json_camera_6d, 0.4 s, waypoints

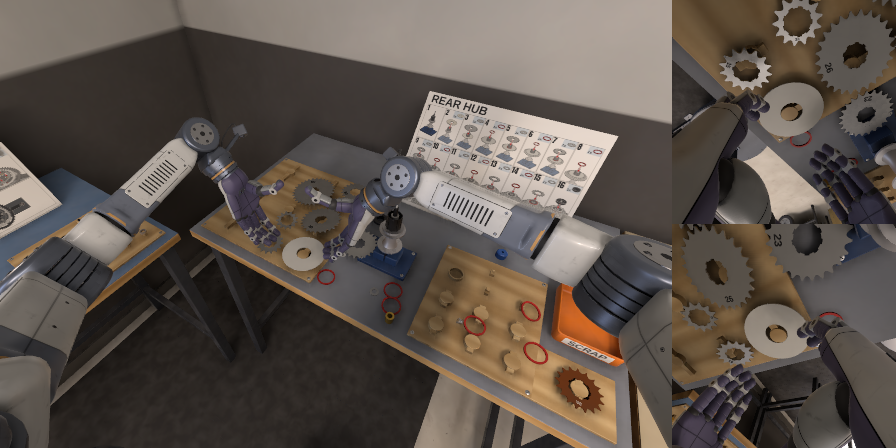R -46 -5 650, -97 6 23, 20 71 68, 96, tips 16 -36 108, 21 129 109, 4 128 110, -13 128 107, -30 120 90. L -114 -20 667, 88 45 -14, 20 -63 -75, 96, tips 15 36 106, 21 -130 107, 4 -130 108, -13 -131 104, -30 -124 85. Base. Head 13 45. Camera 595, 0 -70 -71
{"right": {"position": [-0.046, -0.005, 0.650], "rotation": [0.122, -0.706, 0.698, 0.201, 0.706, 0.679], "gripper": 0.096, "thumb": [0.016, -0.036, 0.108], "index": [0.021, 0.129, 0.109], "middle": [0.004, 0.128, 0.110], "ring": [-0.013, 0.128, 0.107], "little": [-0.030, 0.120, 0.090]}, "left": {"position": [-0.114, -0.020, 0.667], "rotation": [0.425, -0.639, 0.641, 0.195, -0.627, -0.754], "gripper": 0.096, "thumb": [0.015, 0.036, 0.106], "index": [0.021, -0.130, 0.107], "middle": [0.004, -0.130, 0.108], "ring": [-0.013, -0.131, 0.104], "little": [-0.030, -0.124, 0.085]}, "base": [0.000, 0.000, 0.000], "head": [0.229, 0.792]}

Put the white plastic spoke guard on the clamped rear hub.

{"right": {"position": [-0.046, 0.000, 0.661], "rotation": [0.096, -0.702, 0.705, 0.210, 0.707, 0.675], "gripper": 0.096, "thumb": [0.015, -0.037, 0.107], "index": [0.021, 0.130, 0.107], "middle": [0.004, 0.130, 0.108], "ring": [-0.013, 0.131, 0.104], "little": [-0.031, 0.125, 0.083]}, "left": {"position": [-0.114, -0.013, 0.676], "rotation": [0.401, -0.649, 0.646, 0.189, -0.632, -0.752], "gripper": 0.096, "thumb": [0.014, 0.036, 0.107], "index": [0.021, -0.130, 0.107], "middle": [0.004, -0.130, 0.109], "ring": [-0.013, -0.131, 0.104], "little": [-0.030, -0.125, 0.083]}, "base": [0.000, 0.000, 0.000], "head": [0.229, 0.792]}
